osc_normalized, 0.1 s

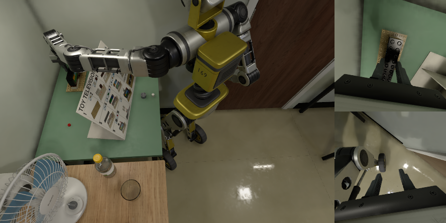R 85 -271 575, 0 0 -100, 18 -98 0, 48. L 553 428 865, 0 0 -100, -60 -80 0, 31. Base. Camera -339 532 1677, 36 -36 -86, -66 -75 4

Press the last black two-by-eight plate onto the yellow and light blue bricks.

[0.000, 0.000, 0.000, 0.000, 0.000, 0.000, 0.13, 0.000, 0.000, -0.009, 0.000, 0.000, 0.000, 1.00, 0.000, 0.000, 0.000]
